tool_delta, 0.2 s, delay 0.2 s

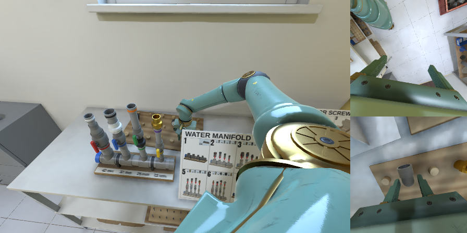R 52 589 509, 1 100 0, -98 1 18, 46. L -522 111 -387, 0 100 0, -70 0 -72, 110. Base. Head -46 40. Camera 640, 0 64 77, 100 0 0

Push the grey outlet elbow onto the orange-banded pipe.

R500501504500500500500 L500500500 B500500500
